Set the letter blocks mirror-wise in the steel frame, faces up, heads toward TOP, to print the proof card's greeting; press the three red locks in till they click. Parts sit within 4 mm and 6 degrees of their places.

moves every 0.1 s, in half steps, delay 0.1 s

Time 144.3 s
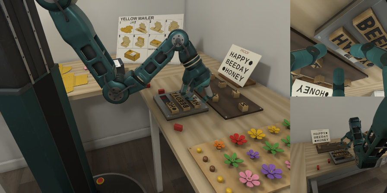C529 R547598421521591534452479585039t500471653i524514653m476514653e473576414

R608500477498572500500
R605500478500570500500
R595500480500566498500
R580500483498560498500
R558500486498550500500
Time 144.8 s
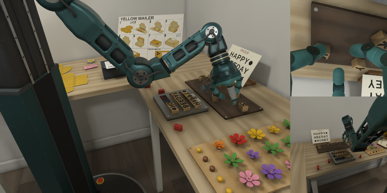C529 R574598414537591515510479597039t500471653i524514653m476514653e494563418

R541500491500540500500
R522500495500524500500
R509500498
R500500500500502500500
hold
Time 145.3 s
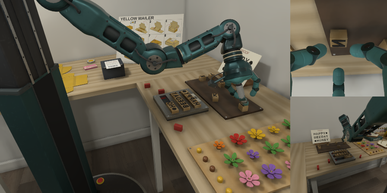C529 R582598412540592505533480592039t500471653i524514653m476514653e501556419

R500500500
R506510501
R512522503
R512526503
R508522502500498498500
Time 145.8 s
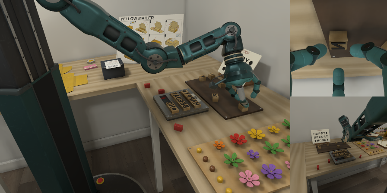C529 R583601413540592506533480592039t500471653i524514653m476514653e501556419

R506516501
R502512498t500504500i498499500m502499500
R500506500t500503499i498499499m502499499
R500504500t500506498i494496498m507496498
Rt500503500i497498500m503498500
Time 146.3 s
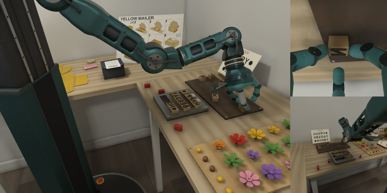C529 R584604413540591506532480592033t500475652i522513652m479512652e501556419

Rt500503499i497498499m503499499
Rt500504499i496498499m502499499
Ri496498498
Rt500505499i495497498m503498499
hold
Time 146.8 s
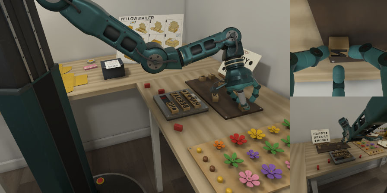C529 R584604413541591506532480592028t500477652i521512652m483510651e501556419

hold
R500492500
R498482500
R496468501500490500500
R489460504498476500500
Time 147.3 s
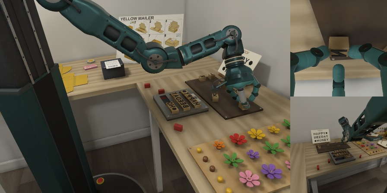C529 R584601413540591507530480593027t500477653i521512652m485509650e501556419

R463468510498462498500
R435482518498456498500
R410494525497450495500
R404496528497444495500
R399500529497438495500
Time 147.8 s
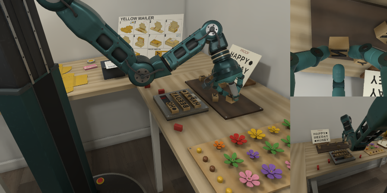C529 R567596418538590521491481598027t500477653i521512652m485509650e485570417

R402500527497436495500
R400502527497434495500
R400500527497434495500
R400500527497434495500
R400500527497436495500
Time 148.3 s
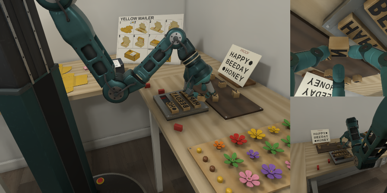C529 R541596426525590536438486577027t500477653i521512652m485509650e462581414

R402500525497438495500
R404502526498440498500
R415502522498444498500
R428502519498450498500
R446504513498458498500
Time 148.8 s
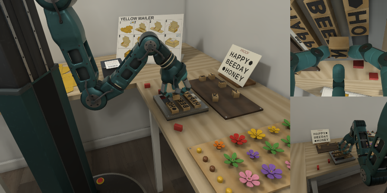C529 R518596432508590542408491538027t500477653i521512652m485509650e445584413

R461508508498466498500
R478508505500478498500
hold
hold
hold
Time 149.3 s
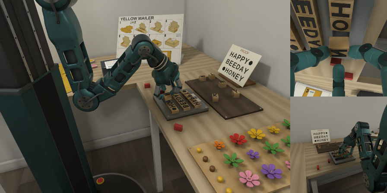C529 R512597433502590543403492522027t500477653i521512652m485509650e441584412

R502512498500500502500
R503524497
R501524496
R500516498
R498508500
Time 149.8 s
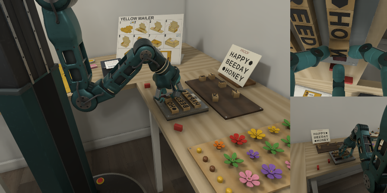C529 R512602433502590543403492521027t500477653i521512652m485509650e439584412

R496504499
R498504500499500504500
R502506498498500508500
R507510497494500517500
R509510498493500523500t500503499i496499499
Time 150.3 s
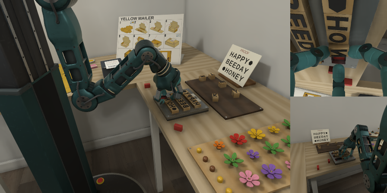C529 R512603433496591541403486522027t500477653i521512652m485509650e442584412

R506506499496500518500t500501500i499500500
R500502500t500499500i501500500
Rt500499500i501501500m499501500
R496500501t500498500i502501500m498501500
Rt500498500i502501500m497502500
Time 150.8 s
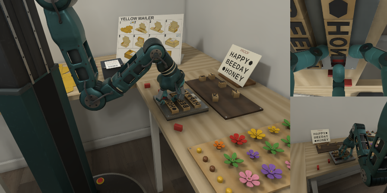C529 R513604433490591540405479522030t500475653i522513652m484509650e447584413

Rt500498499m497502500
Rt500498499
R498500500
R498498500t500498500
R500492500
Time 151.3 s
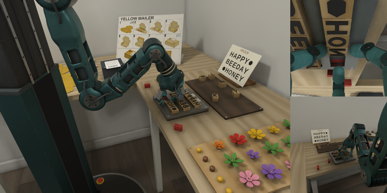C529 R512604433489591540405479522035t500472652i524514652m481511650e446584413

R502486500t500500501
R508474502500504500500m498501501
R519464508502506500500t500501500m497502501
R543472518502508500500m496502502
R569486530502510500500
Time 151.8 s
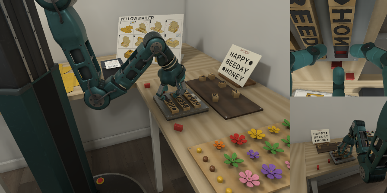C529 R516598434491591541406479525037t500472653i524514652m478512651e453583413

R590496538504512501500m498501501
R601500543504512501500
R605502544504512499500m499501500
R605500544504514499500
R603500543504514499500
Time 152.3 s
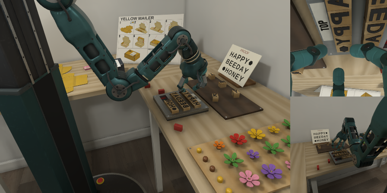C529 R542598445494589545409477534038t500472652i524514652m476514652e473576417

R603500543504514499500
R603500543504514499500
R601500543504514499500
R590500538504514499500
R575500531504512499500
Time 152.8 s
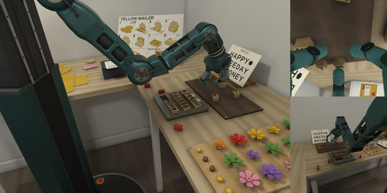C529 R567598456499588548414475544038t500472652i524514652m476514652e491564423

R557500521502510498500
R542500515503508497500
R523500509500506498500
R507500504
hold
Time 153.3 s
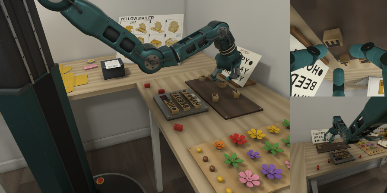C529 R577598460502587550416475548038t500472652i524514652m476514652e498558426

hold
R503502503500486498500
R508506508500470498500
R512506511500464500500
R512506511502466500500
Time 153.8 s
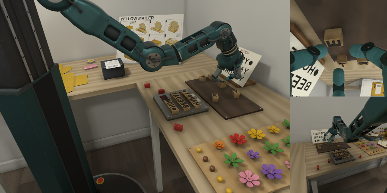C529 R577599461495587549409475534038t500472652i524514652m476514652e501555426

R509510506500478500500
R503514503
R497518503
R497520505
R499518504
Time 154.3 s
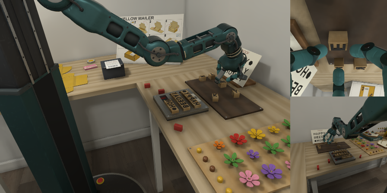C529 R578602463490587549406475525038t500472652i524514652m476514652e503552426

R500512502t500503500i498499500m502499500
R500506500t500505500i496498500m504498500
R500504500
R500502500t500502499i497499499m502499499
Rt500504498i495497498m504497498
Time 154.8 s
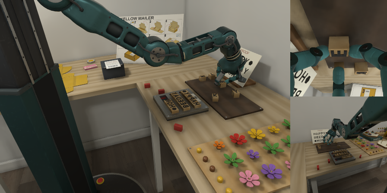C529 R578604463490587549406475525032t500476653i521512653m479512652e503552426

hold
Ri494497498m504498499
Rt500504499
hold
R500498500
R500492500
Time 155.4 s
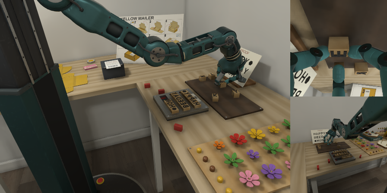C529 R578604463490587549407475525027t500477652i520512652m484509650e503553426

R500484500500502500500
R500484500500514500500
R500488500502530500500
R500490500502544500500
R500488500500552500500
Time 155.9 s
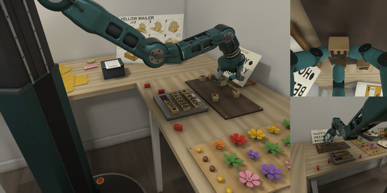C529 R578601463497586550411475538027t500477652i520512652m484509650e500556427

R500488502498560500500
R502486502500566500500
R502486500500570500500
R500486500500572500500
R498488500500574500500
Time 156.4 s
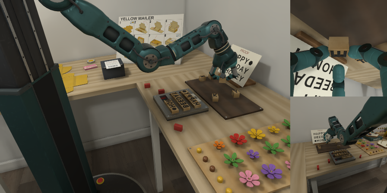C529 R579598463524587544445475580027t500477652i520512652m484509650e495560432

R497488497500576500500
R495494497500574500500
R493502496500570500500
R493508496500564502500
R497508497500558502500
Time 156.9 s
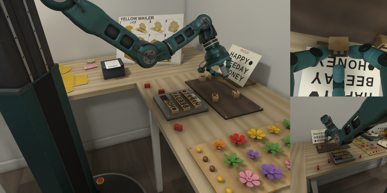C529 R578597461546586521504475597027t500477652i520512652m484509650e495556440

R500506500500550500500
R500506500500540500500
R500514500500522500500
R500522500
R500524500
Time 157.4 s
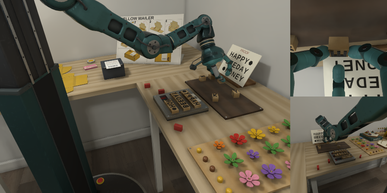C529 R578600461550587504536475590027t500477652i520512652m484509650e498551444

R500520500
R500516498
R500510498t500503499i497497499
R500506500t500501500i499499500
Rt500499500i501500500
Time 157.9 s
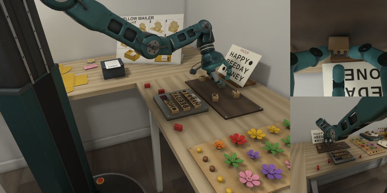C529 R578604460550587504536475590027t500477652i521512652m484509650e497552443

Rt500499500m499501500
Rt500498500i502501500m498501500
Rt500498500i502501500m497502500
Rt500498500
Rm496502501
Rt500499500m496502502
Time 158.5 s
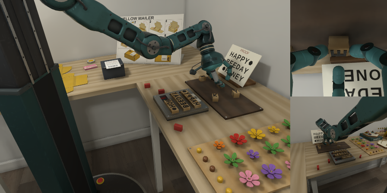C529 R578604461550587504535475590034t500473652i523513653m481511650e497552444

Rm496502502
Rm497502501
hold
hold
R500494500
R500490500502504500500
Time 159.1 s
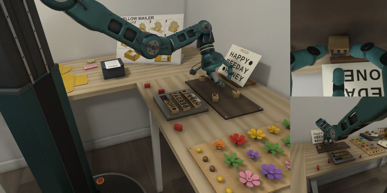C529 R578604461550587504536475590038t500473653i523514653m476514652e497552444

R502488500506514501500
R504488501512526503500
R504488501518536502500
R504488501522542503500
R504486501526548504500
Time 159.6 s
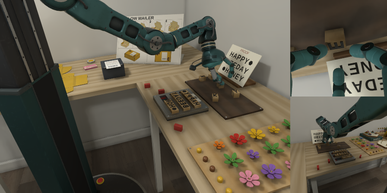C529 R579601461549587502556466576038t500473653i524514653m476514652e501547444

R506482501528554504500
R504482501530558505500
R502482502532560505500
R498486502534564505500
R496490501534566505500
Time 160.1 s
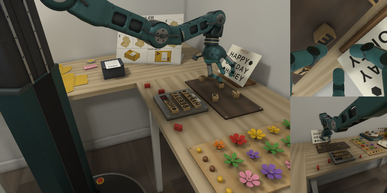C529 R580597461547588501585455527038t500473652i524514653m476514652e506541441

R492494500534566505500
R492496500534566505500
R492498498534564505500
R492498498534562505500
R490504498532560505500
